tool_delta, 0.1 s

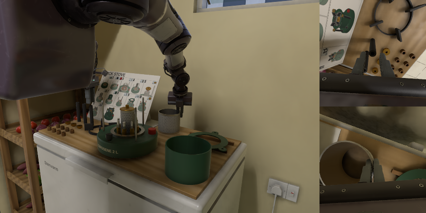R 105 307 1025, 6 93 37, 99 0 -16, 4. L -351 259 1086, 0 100 0, -25 0 -97, 29. Base. Camera 407, 0 25 97, 100 -2 0

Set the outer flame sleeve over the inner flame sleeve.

R501500497500500500496 L500500500 B500500500
